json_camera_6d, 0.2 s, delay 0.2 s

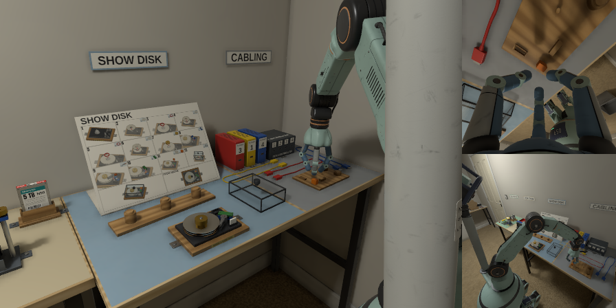R 289 52 1006, 0 94 34, 68 25 -68, 29, tips 0 -22 147, 19 12 147, -19 11 146. Base. Camera 464, 0 -94 -35
{"arm": {"position": [0.289, 0.052, 1.006], "rotation": [0.729, -0.228, 0.645, 0.684, 0.250, -0.685], "gripper": 0.029, "thumb": [0.000, -0.022, 0.147], "index": [0.019, 0.012, 0.147], "middle": [-0.019, 0.011, 0.146]}, "base": [0.000, 0.000, 0.000]}

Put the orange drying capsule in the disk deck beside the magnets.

{"arm": {"position": [0.296, 0.060, 1.016], "rotation": [0.786, -0.213, 0.581, 0.618, 0.267, -0.739], "gripper": 0.029, "thumb": [0.000, -0.023, 0.147], "index": [0.019, 0.012, 0.147], "middle": [-0.019, 0.011, 0.146]}, "base": [0.000, 0.000, 0.000]}
